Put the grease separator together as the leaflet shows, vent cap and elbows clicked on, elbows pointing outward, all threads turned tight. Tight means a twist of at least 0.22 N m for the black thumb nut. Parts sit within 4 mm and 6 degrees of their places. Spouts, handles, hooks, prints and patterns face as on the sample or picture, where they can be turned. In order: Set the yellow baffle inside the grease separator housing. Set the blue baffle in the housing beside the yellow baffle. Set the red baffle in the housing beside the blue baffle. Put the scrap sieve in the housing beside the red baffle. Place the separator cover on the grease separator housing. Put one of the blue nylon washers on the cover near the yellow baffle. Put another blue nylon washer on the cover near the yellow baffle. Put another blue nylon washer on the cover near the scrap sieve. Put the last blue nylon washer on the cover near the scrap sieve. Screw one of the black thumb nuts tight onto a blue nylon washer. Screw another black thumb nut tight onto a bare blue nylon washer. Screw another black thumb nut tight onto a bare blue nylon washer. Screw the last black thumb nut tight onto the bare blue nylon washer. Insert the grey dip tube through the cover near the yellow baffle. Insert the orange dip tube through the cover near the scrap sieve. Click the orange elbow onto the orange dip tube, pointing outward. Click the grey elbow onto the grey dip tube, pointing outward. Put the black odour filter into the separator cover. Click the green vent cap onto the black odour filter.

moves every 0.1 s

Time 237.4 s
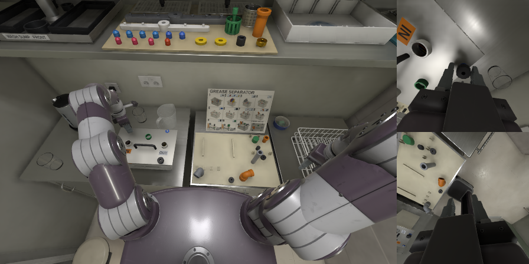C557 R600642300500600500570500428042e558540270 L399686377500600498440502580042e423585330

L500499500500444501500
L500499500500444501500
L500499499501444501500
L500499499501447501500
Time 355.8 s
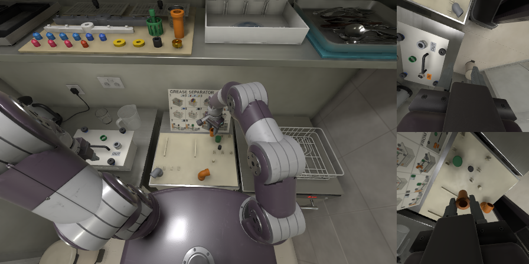C557 R517682373501600500570500428032e531578326 L401643304500600500514500401044e443540273

R456473476
R456474476
R457475477
R458475478
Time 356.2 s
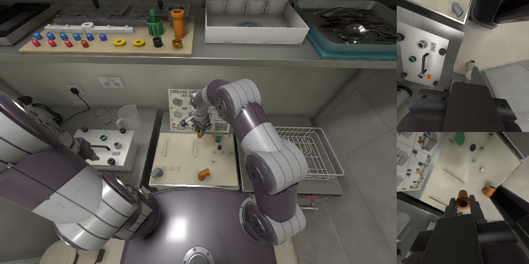C557 R501673365501600500570500428032e523570317 L401643305500600500514500401044e443540273

R466479481
R475484485
R486491491
hold
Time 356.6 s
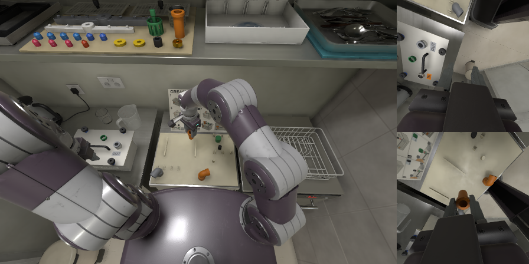C556 R490667359500600500570500428032e518567313 L401643305500600500514500401044e443540273

hold
hold
hold
B500504500
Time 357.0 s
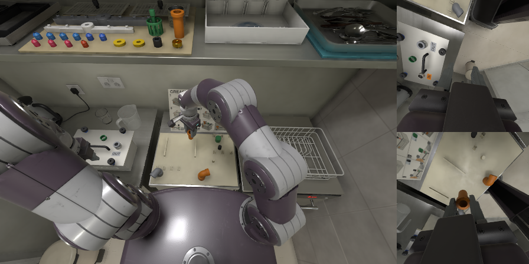C557 R489667359500600500570500428032e518567312 L401643305500600500514500401044e443540273

B500510500
B500518500
B500525500
B500532500
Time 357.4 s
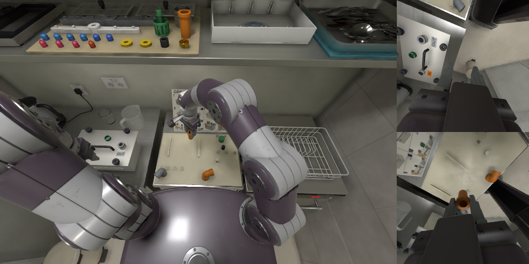C556 R489667359500600500570500428032e516567313 L400643305500600500514500401044e441540273

B500538500
B500545500
B500550500
B500555500
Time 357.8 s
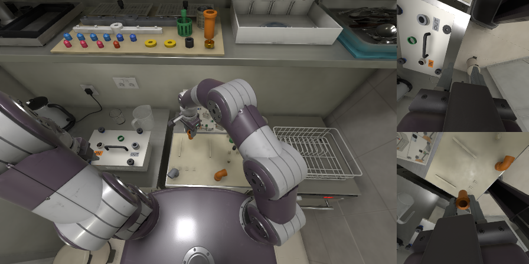C557 R489667359500600500570500428032e517567312 L400643305500600500514500401044e442540273

B500559500
B499563500
B499566500
B500567500
